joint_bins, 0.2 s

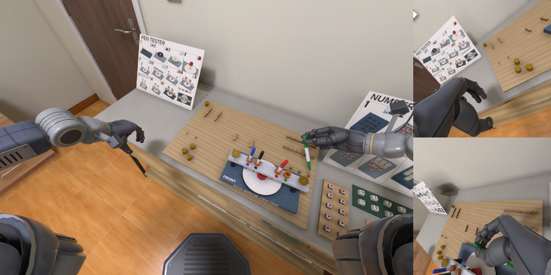R joints 98 59 -72 95 106 -78 41, 421 -332 181, 3 93 -37, 86 -21 -46, 5, tips 15 36 124, 23 56 126, 6 57 126, -10 43 56, -22 42 51. L joints 80 99 -101 117 80 -40 21, 439 261 128, 0 0 -100, -93 38 0, 38, tips 15 -20 125, 24 -74 125, 6 -73 125, -10 -40 66, -21 -39 59. Torso joints 538. Base. Head 0 52. Camera 107 0 593, 62 0 -79, 0 -100 0

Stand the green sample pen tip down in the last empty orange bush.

119 114 139 106 162 101 86 0 128 128 128 128 128 128 128 128 128 128 128 128 128 128 128 128 128 128 128 128 128 128 103 128 128 128 128 128 128 128 128 128 128 128 128 128 128 128 128 128 128 128 128 128
